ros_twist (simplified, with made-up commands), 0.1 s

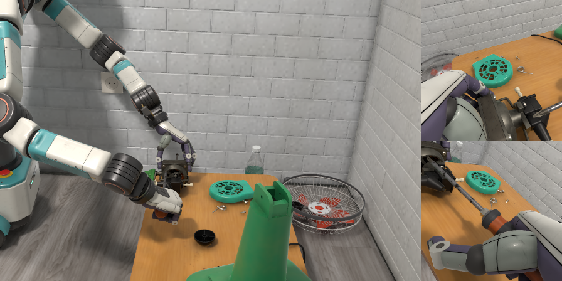R 533 -540 297, -2 17 -99, 97 23 2, 0, tips 86 14 98, 20 32 74, 7 24 71, -7 17 65, -20 29 64. L 593 -308 331, -14 -45 -88, -98 16 8, 73, tips 10 -5 123, 23 -92 122, 5 -93 123, -11 -92 120, -28 -85 106. Camera 435 -1469 951, 20 89 -41, 98 -20 4

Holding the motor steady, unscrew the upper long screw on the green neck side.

right_twist: {linear: {x: 0.000, y: 0.000, z: 0.000}, angular: {x: 0.00, y: 0.00, z: 0.00}}
right_gripper: {position: 0.000}
right_thumb: {thumb_x: 0.000, thumb_y: 0.000, thumb_z: 0.000}
right_index: {index_x: 0.000, index_y: 0.000, index_z: 0.000}
right_middle: {middle_x: 0.000, middle_y: 0.000, middle_z: 0.000}
right_ring: {ring_x: 0.000, ring_y: 0.000, ring_z: 0.000}
right_little: {little_x: 0.000, little_y: 0.000, little_z: 0.000}
left_twist: {linear: {x: 0.000, y: 0.000, z: 0.000}, angular: {x: 0.00, y: 0.00, z: 0.00}}
left_gripper: {position: 0.057}
left_thumb: {thumb_x: 0.000, thumb_y: 0.000, thumb_z: 0.000}
left_index: {index_x: 0.000, index_y: 0.000, index_z: 0.000}
left_middle: {middle_x: 0.000, middle_y: 0.000, middle_z: 0.000}
left_ring: {ring_x: 0.000, ring_y: 0.000, ring_z: 0.000}
left_little: {little_x: 0.000, little_y: 0.000, little_z: 0.000}
